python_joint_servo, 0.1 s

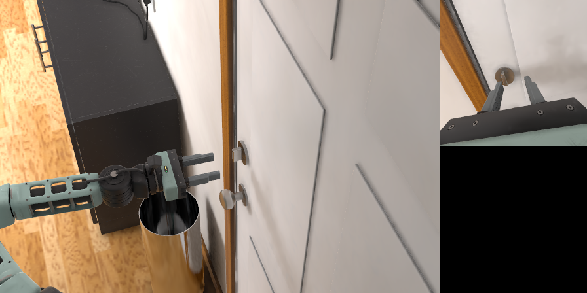R joints -73 99 -83 124 15 -4 -92, 758 -178 1112, 67 -74 -1, -74 -67 0, 45. Torso joints 777. Camera -153 -697 2373, 58 32 -75, 46 -89 -2
arm.servo_j([-1.272, 1.735, -1.441, 2.157, 0.253, -0.066, -1.611])
arm.gripper.move(0.045)
torso.move(0.777)

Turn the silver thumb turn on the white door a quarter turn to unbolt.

arm.servo_j([-1.263, 1.777, -1.435, 2.121, 0.266, -0.076, -1.594])
